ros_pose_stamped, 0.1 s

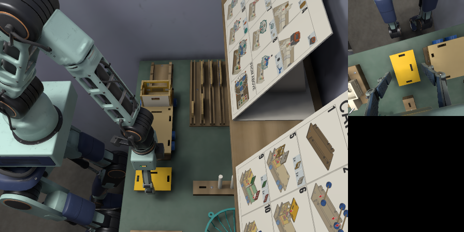R 362 -99 47, 0 1 -100, 0 100 1, 96. Base. Camera 515 -562 1024, -8 57 -82, 100 3 -7
pose: {position: {x: 0.3624, y: -0.0988, z: 0.0473}, orientation: {x: 0.001, y: 1.000, z: 0.004, w: 0.002}}
gripper: {position: 0.0963}
base: {forward: 0.0000, left: 0.0000, turn_left: 0.000}

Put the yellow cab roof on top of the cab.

pose: {position: {x: 0.3623, y: -0.0983, z: 0.0478}, orientation: {x: 0.000, y: 1.000, z: 0.002, w: 0.002}}
base: {forward: -0.0002, left: -0.0002, turn_left: 0.000}
